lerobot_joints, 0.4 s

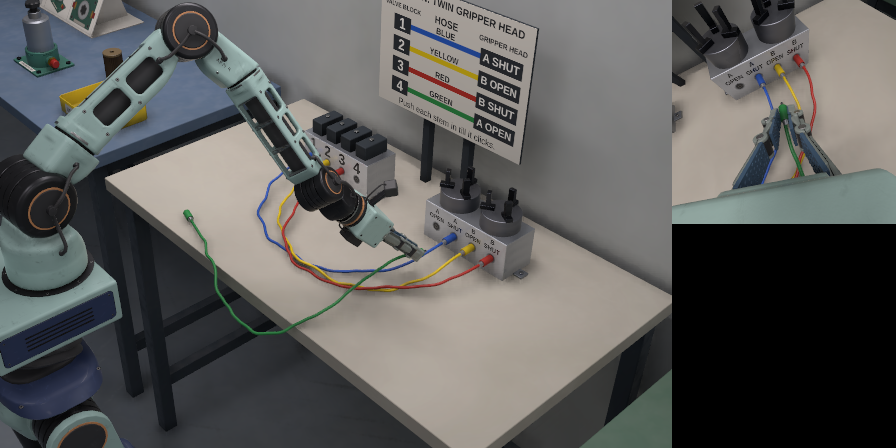R joints -4 54 -33 106 -42 -31 -125, 662 -230 82, 69 -18 -70, -24 -97 0, 14. Torso joints 439. Base. Camera -407 -1231 1156, 54 62 -57, 75 -66 0
{"j1.pos": -3.7, "j2.pos": 54.3, "j3.pos": -33.2, "j4.pos": 105.8, "j5.pos": -41.8, "j6.pos": -31.1, "j7.pos": -125.3, "grip.pos": 10, "t1.pos": 439.0, "forward.pos": 0.0, "left.pos": 0.0, "turn_left.pos": 0.0}

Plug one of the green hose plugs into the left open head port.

{"j1.pos": -3.1, "j2.pos": 60.7, "j3.pos": -30.6, "j4.pos": 97.1, "j5.pos": -44.3, "j6.pos": -38.5, "j7.pos": -129.0, "grip.pos": 0, "t1.pos": 438.7, "forward.pos": -0.1, "left.pos": 0.0, "turn_left.pos": 0.0}
